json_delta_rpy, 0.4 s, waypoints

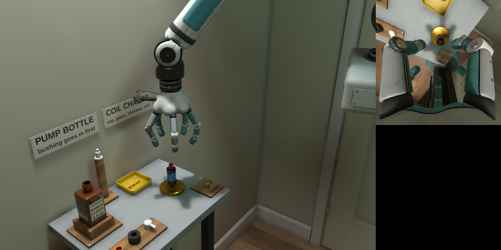R 588 227 184, 0 0 -100, -66 -75 0, 91, tips 0 -53 147, 51 -16 147, 32 44 147, -32 43 147, -51 -16 147. Camera 169 1004 641, 39 -82 -43, -91 -42 -3

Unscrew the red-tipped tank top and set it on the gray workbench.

{"arm": {"position": {"x": 1.0, "y": 0.6, "z": -10.6}, "rotation": {"roll": 0.4, "pitch": -0.3, "yaw": -11.6}, "grip": 0.47, "thumb": {"thumb_x": 0.0, "thumb_y": 8.2, "thumb_z": 0.0}, "index": {"index_x": -9.6, "index_y": 3.0, "index_z": 0.0}, "middle": {"middle_x": -4.7, "middle_y": -6.8, "middle_z": 0.0}, "ring": {"ring_x": 4.7, "ring_y": -6.8, "ring_z": 0.0}, "little": {"little_x": 9.6, "little_y": 3.0, "little_z": 0.0}}}
